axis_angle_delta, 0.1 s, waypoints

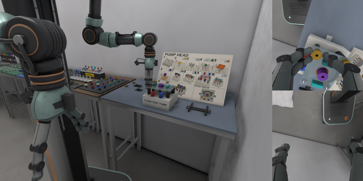R 182 -290 137, 0 0 -100, 0 100 0, 126, tips 0 -75 146, 12 74 147, -12 74 147. L 301 259 124, 0 0 -100, -3 100 0, 21, tips 0 20 145, 12 -19 146, -12 -19 146. Base. Camera 412 -512 374, -22 91 -35, 97 23 -2

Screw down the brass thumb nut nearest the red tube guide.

right position: 0.0 0.0 0.0
left position: 0.0 0.0 0.0; rotation: 0.00 0.00 1.00 14.9; gripper: 2.4; thumb: 0.0 0.1 0.0; index: 0.0 -0.1 0.0; middle: 0.0 -0.1 0.0
base: 0.0 0.0 0.0
